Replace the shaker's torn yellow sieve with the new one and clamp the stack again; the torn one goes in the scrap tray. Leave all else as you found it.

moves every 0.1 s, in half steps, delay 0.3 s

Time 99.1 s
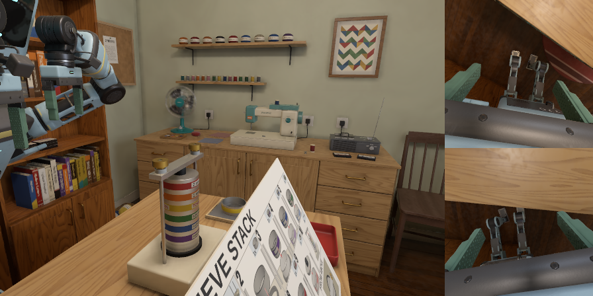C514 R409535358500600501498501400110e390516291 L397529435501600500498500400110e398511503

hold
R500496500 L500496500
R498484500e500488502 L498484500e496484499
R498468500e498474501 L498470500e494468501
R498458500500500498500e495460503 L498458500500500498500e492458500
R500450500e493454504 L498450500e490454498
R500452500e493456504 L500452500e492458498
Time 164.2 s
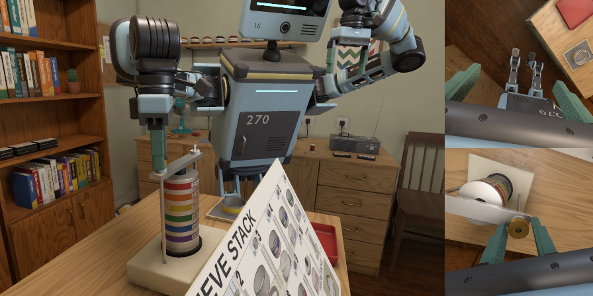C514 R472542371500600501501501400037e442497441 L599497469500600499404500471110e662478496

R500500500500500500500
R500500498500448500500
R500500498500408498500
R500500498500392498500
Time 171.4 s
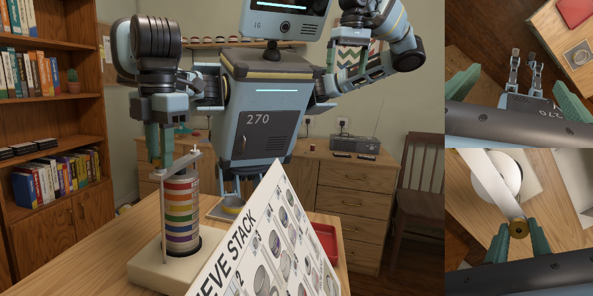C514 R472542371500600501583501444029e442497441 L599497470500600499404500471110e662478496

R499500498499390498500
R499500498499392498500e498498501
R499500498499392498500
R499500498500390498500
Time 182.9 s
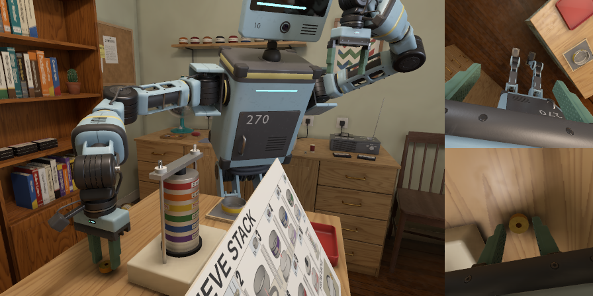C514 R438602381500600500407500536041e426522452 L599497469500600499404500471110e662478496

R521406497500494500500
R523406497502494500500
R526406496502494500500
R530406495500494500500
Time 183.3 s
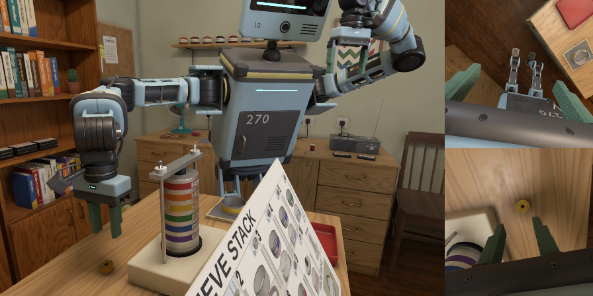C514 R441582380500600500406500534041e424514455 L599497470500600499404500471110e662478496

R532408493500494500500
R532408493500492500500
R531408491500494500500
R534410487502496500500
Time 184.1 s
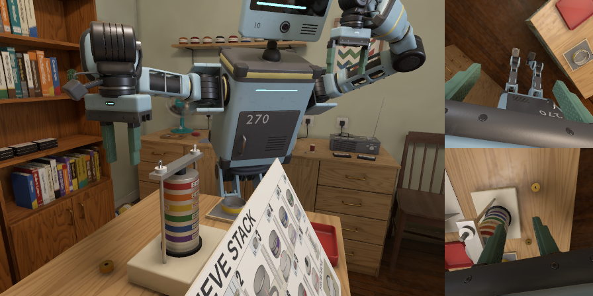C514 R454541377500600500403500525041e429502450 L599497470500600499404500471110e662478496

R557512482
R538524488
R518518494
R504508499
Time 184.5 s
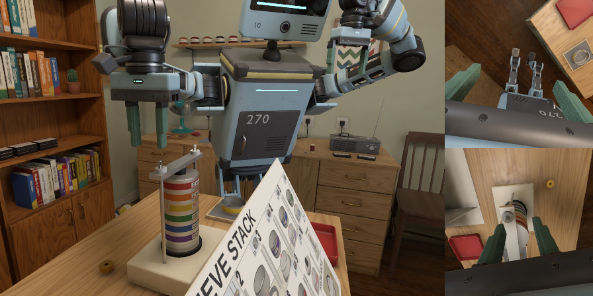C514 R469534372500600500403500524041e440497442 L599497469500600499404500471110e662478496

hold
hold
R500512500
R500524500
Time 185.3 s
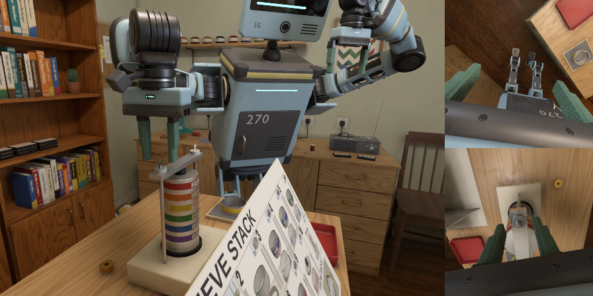C514 R472541371500600500403500524041e442499441 L599497469500600499404500471110e662478496

R500510500
R498504500
hold
R500500500500500500469
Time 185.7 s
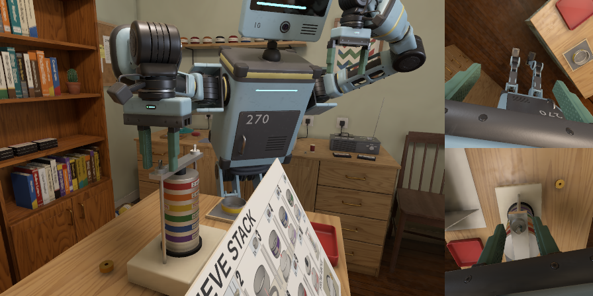C514 R473544371500600500403500524041e442501441 L599497469500600499404500471110e662478496

hold
hold
hold
hold
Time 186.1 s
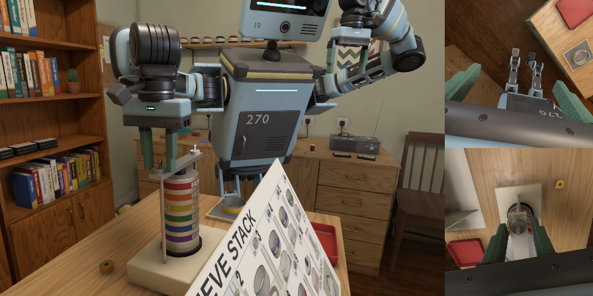C514 R472545371500600500403500524027e441501441 L599497469500600499404500471110e662478496

hold
R500480500
R500462500
R500456500
R498462501
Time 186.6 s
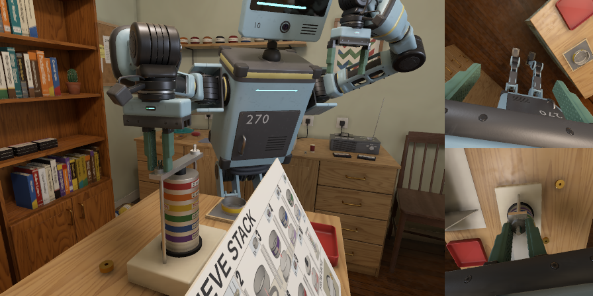C514 R472545371500600500403500524021e441501441 L599497469500600499404500471110e662478496

R480474506
R460490515500502500500
R434510526500504500500
R416530534500506500500
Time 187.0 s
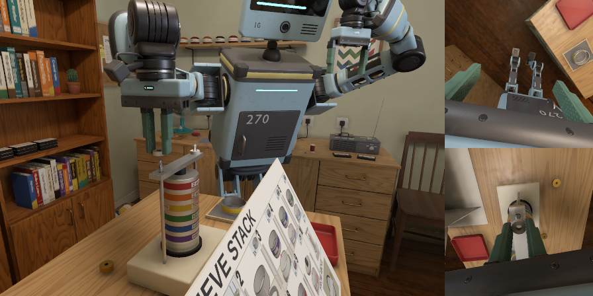C514 R472536371500600500403500524021e443498441 L599497469500600499404500471110e662478496

R420554537500506500500
R434574536502508500500
R452588532502508500500e453528545
R465594529500508500500
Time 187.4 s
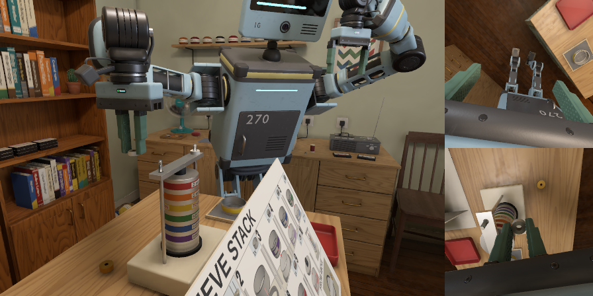C514 R457539377500600500404500527021e433500447 L599497469500600499404500471110e662478496

R473598529500508500500
R480600526500508500500
R488602526500508500500
R492604525500508500500
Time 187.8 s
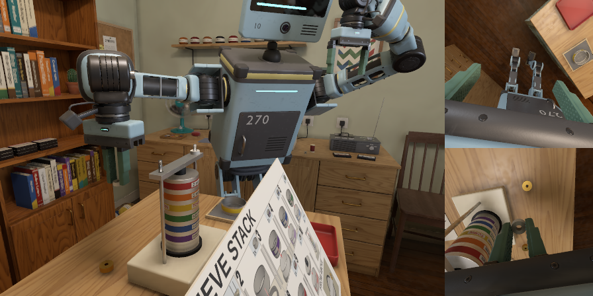C514 R447559384500600500406500533021e422507456 L599497469500600499404500471110e662478496

R494604525500508500500
R494602527498508500500
R492596527
R490586524500504500500e500512502
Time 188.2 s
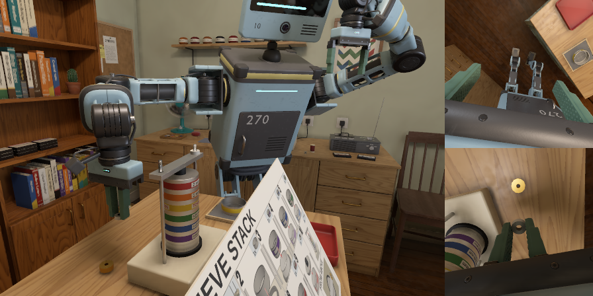C514 R444582390500600501408499539021e418513461 L599497469500600499404500471110e662478496

R494568515
R500548502
R500526500
R500506500
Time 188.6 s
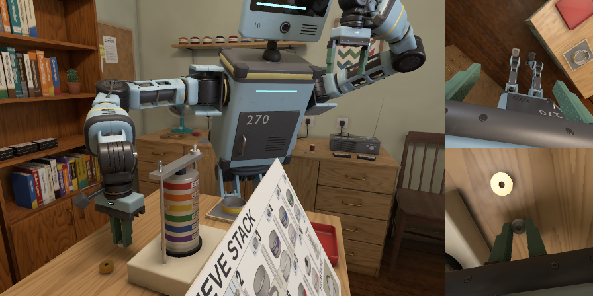C514 R442602396500600501409499542021e417517463 L599497470500600499404500471110e662478496

hold
hold
R500502500
R500504500
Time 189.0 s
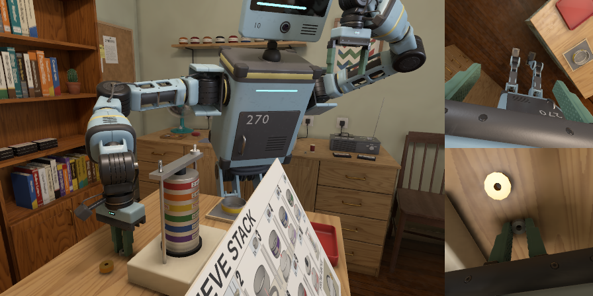C514 R442607396500600500409499542021e418519461 L599497469500600499404500471110e662478496

hold
hold
R500502500
R500500500500500500514
R500500500500500500512
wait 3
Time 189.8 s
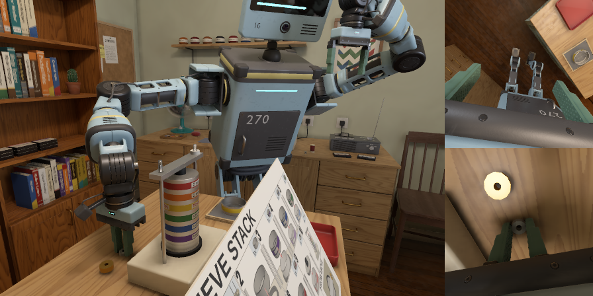C514 R442607396500600500409500542029e418519461 L599497469500600499404500471110e662478496

hold
R500488500
R500470500
R501442502
R507418506500498500504
R512404511500494500500
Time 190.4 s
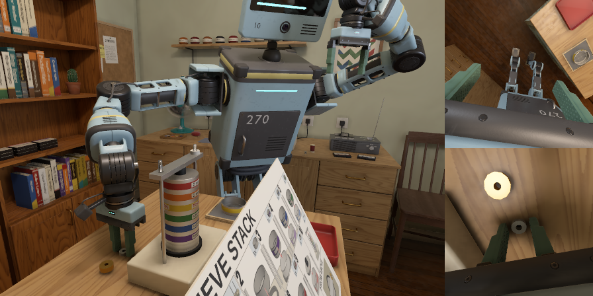C514 R442606396500600500409500542033e418519462 L599497469500600499404500471110e662478496

R517400514500490500500
R521402517500486500500
R526402520502484500500
R530404521502482500500
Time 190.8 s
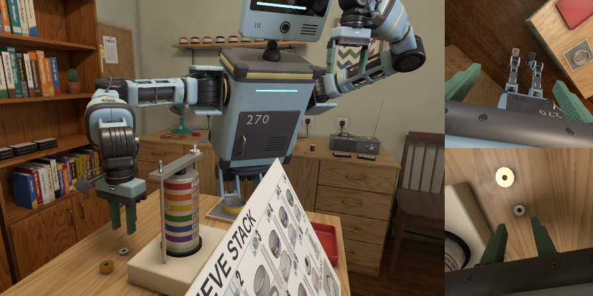C514 R443592397500600500409500541037e415515466 L599497469500600499404500471110e662478496

R534404520500482500505
R541408520500482498500
R548410515502480499500e511476480
R553412510502480500500e519470470
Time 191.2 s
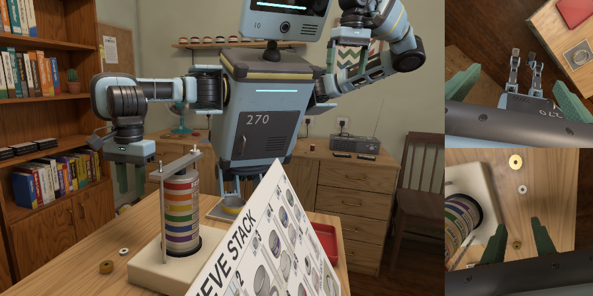C514 R449568401500600500404500529037e413512470 L599497469500600499404500471110e662478496

R561416504500482500500
R570426498502484500500
R578438493502486500500
R582458490500492500500
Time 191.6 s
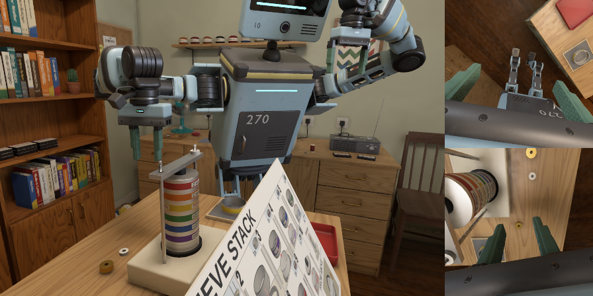C514 R459547405500600500401500515042e415507466 L599497469500600499404500471110e662478496

R578482491500496500500
R561510496
R541528499
R520522501
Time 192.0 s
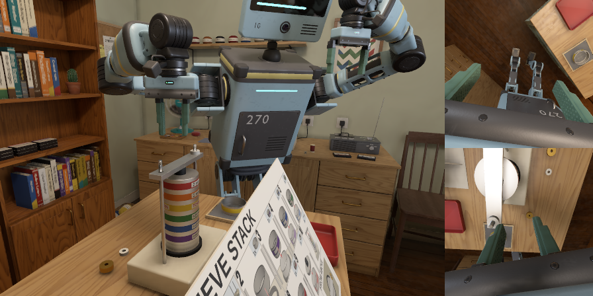C514 R476534404500600500400500505042e423501456 L599497469500600499404500471110e662478496

hold
hold
hold
R500512502
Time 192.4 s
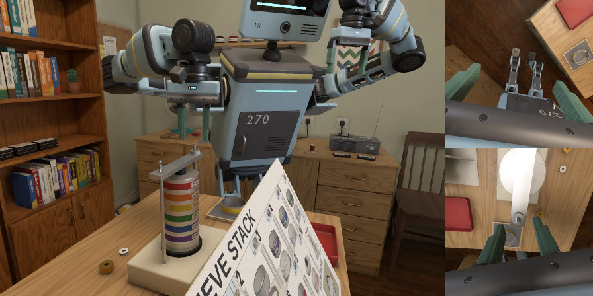C514 R486537403500600500400500504042e428501451 L599497469500600499404500471110e662478496

R500526502e492502506
R500528500
R500520500
R500518500
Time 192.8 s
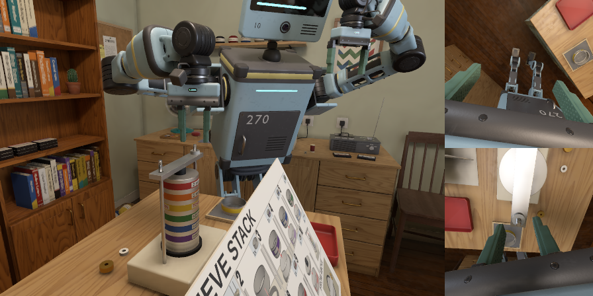C514 R486539403500600500400500504042e428501451 L599497469500600499404500471110e662478496

R500516500
R500510500
hold
hold
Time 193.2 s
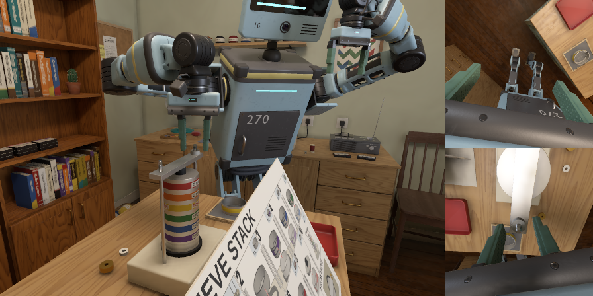C514 R486544403500600500400500504042e427502452 L599497469500600499404500471110e662478496

R500500500500500500468
hold
hold
hold
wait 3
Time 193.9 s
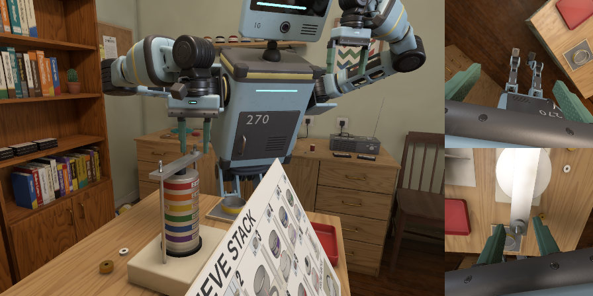C514 R486545403500600500400500504036e427503452 L599497469500600499404500471110e662478496

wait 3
R500482500
R500462500
R500456502
R498462501
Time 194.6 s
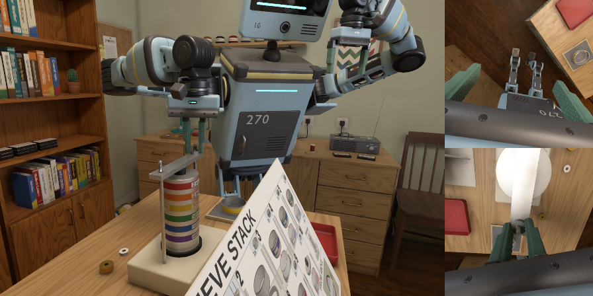C514 R486545403500600500400500504020e427503452 L599497469500600499404500471110e662478496

R483476502
R464488506500502500500
R439506515500504500500
R423524523500506500500
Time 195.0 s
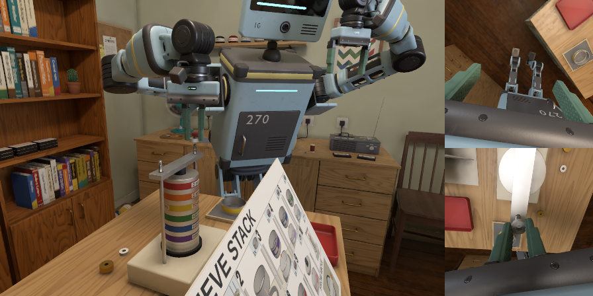C514 R485536404500600500400500505020e428500452 L599497470500600499404500471110e662478496

R426548528500508500500
R438566529500510500500
R454580528500512500500
R467588527500512500500
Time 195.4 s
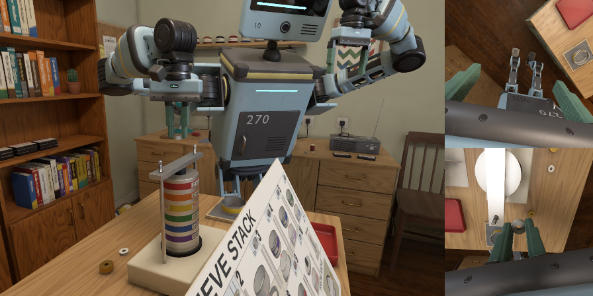C514 R473537406500600500400500507020e420503459 L599497469500600499404500471110e662478496

R477592528500510500500
R483592527500510500500
R488592526500512500500
R490594524500512500500
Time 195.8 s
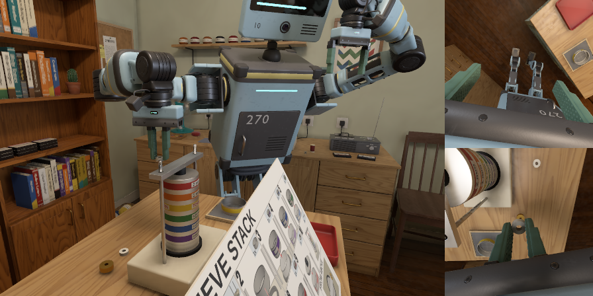C514 R462554413500600500401500516020e412510471 L599497469500600499404500471110e662478496

R491596522500510500500
R491596522500510500500
R488594524500510500500
R485588521500508500500
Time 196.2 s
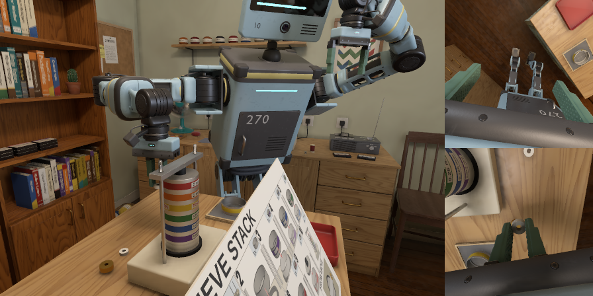C514 R459575419500600500403500524020e409513477 L599497469500600499404500471110e662478496

R482568516
R483548512498502500500
R488536506
R496526501
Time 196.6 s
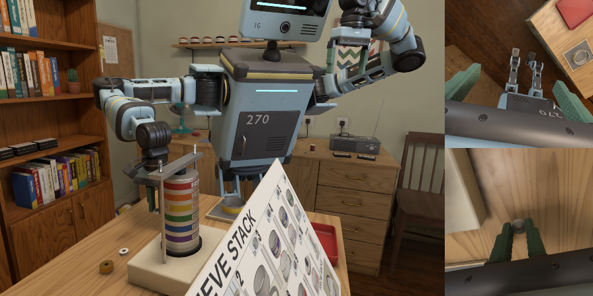C514 R457596424500600501405500531020e408515478 L599497469500600499404500471110e662478496

R500522500
R500520500
R500512500
hold
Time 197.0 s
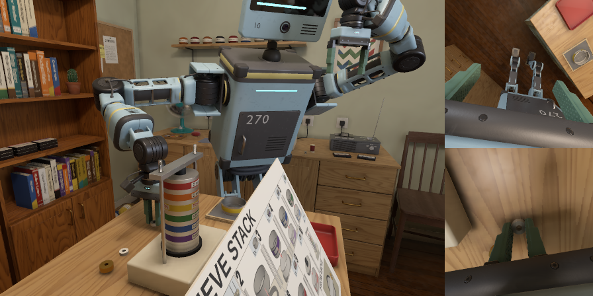C514 R454605425500600500405500532020e408516478 L599497470500600499404500471110e662478496

hold
R500502500500500500515
R500502500500500500513
hold
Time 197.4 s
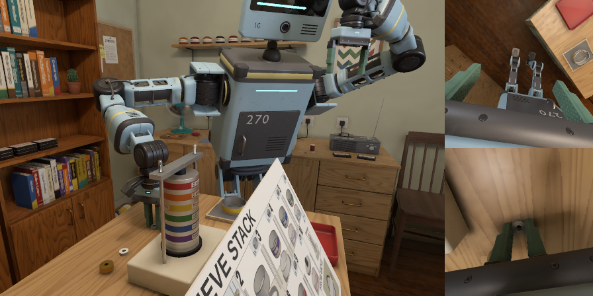C514 R454607425500600500405500532020e409517477 L599497470500600499404500471110e662478496

hold
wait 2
R500488500
R500472498
R504444493500502500500
